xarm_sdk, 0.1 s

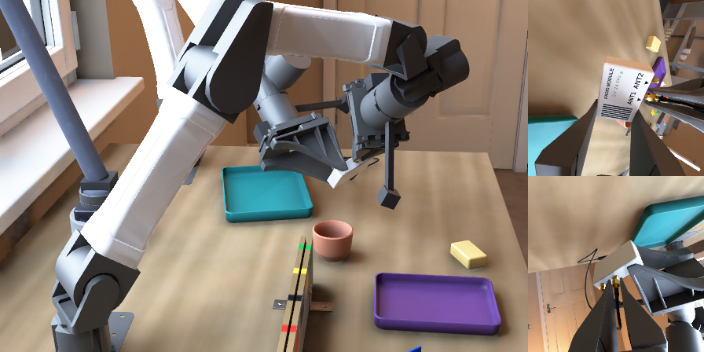R 385 75 107, -33 75 -57, -93 -36 7, 11. L 351 89 76, 46 -60 -65, 28 -60 75, 44. Camera 344 -998 538, -9 91 -40, 100 9 -3
right.set_servo_cartesian([385.4, 75.3, 107.1, 172.9, 55.2, -74.9])
right.set_gripper_position(128)
left.set_servo_cartesian([350.9, 89.4, 75.9, 131.1, -6.2, 31.6])
left.set_gripper_position(500)

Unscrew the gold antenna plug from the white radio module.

right.set_servo_cartesian([386.4, 73.8, 107.7, 172.8, 55.1, -75.0])
right.set_gripper_position(251)
left.set_servo_cartesian([350.9, 89.5, 75.9, 131.1, -6.2, 31.6])
left.set_gripper_position(386)
